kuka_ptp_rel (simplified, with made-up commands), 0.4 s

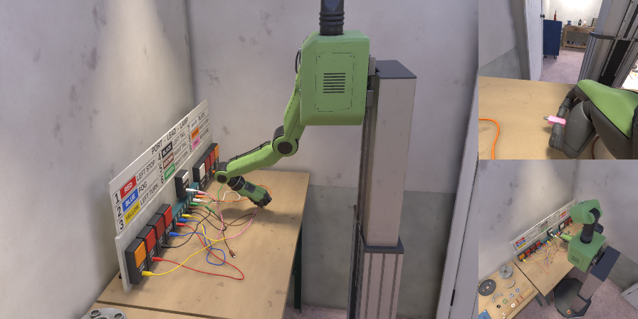R joints 13 12 50 -109 -157, 276 -338 26, -20 -42 -89, -93 37 3, 2, tips 18 33 107, 19 57 108, 6 44 68, -10 41 60. Torso joints 929. Base. Camera 146 1217 877, 13 -91 -39, -99 -12 -4

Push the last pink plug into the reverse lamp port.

PTP_REL {A1 -1.27, A2 0.16, A3 4.09, A4 -2.92, A5 1.49}
GRIP(0.5)
SET_index({index_x -0.8, index_y 0.3, index_z -0.9})
SET_middle({middle_x 0.0, middle_y 0.0, middle_z -1.0})
SET_ring({ring_x 0.0, ring_y 1.0, ring_z -0.6})
